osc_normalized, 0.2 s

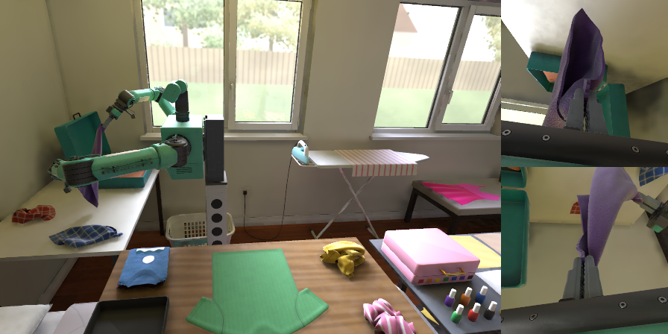R 519 -181 1243, 63 21 -75, -32 95 0, 2. L 611 40 997, -1 -78 -63, 100 -1 0, 4. Base. Camera -72 1515 1646, -16 -92 -37, -99 15 4

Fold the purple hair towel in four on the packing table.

[0.000, -0.091, -0.081, -0.027, 0.078, 0.148, 1.00, -0.021, 0.140, 0.150, 0.089, -0.010, -0.014, 0.89, 0.000, 0.000, 0.000]
